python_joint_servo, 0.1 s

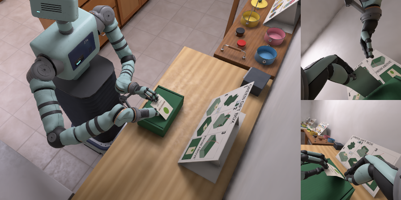R joints 59 50 -34 98 94 -63 45, 576 -92 178, -4 51 -86, 88 42 21, 0, tips 11 33 104, 19 40 105, 3 41 105. L joints 33 4 -45 104 -47 -72 91, 542 -22 156, 91 -3 -42, -42 -9 -90, 0, tips 11 -36 103, 15 -44 104, 2 -45 104. Torso joints 232. Base. Camera 883 -554 1130, -31 45 -84, 86 51 -4
right.servo_j([1.038, 0.874, -0.596, 1.705, 1.633, -1.106, 0.785])
right.gripper.move(0.000)
right.move_thumb(0.011, 0.033, 0.104)
right.move_index(0.019, 0.040, 0.105)
right.move_middle(0.003, 0.041, 0.105)
left.servo_j([0.583, 0.061, -0.781, 1.819, -0.820, -1.251, 1.595])
left.gripper.move(0.000)
left.move_thumb(0.011, -0.036, 0.103)
left.move_index(0.015, -0.044, 0.104)
left.move_middle(0.002, -0.045, 0.104)
torso.move(0.232)
base.move(0.000, 0.000, 0.000)

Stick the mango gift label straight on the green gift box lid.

right.servo_j([1.043, 0.845, -0.611, 1.690, 1.601, -1.096, 0.791])
right.move_thumb(0.012, 0.037, 0.103)
right.move_index(0.018, 0.040, 0.104)
right.move_middle(0.003, 0.040, 0.105)
left.servo_j([0.555, 0.068, -0.813, 1.818, -0.860, -1.262, 1.599])
left.move_thumb(0.015, -0.053, 0.096)
left.move_index(0.017, -0.034, 0.099)
left.move_middle(0.003, -0.038, 0.101)
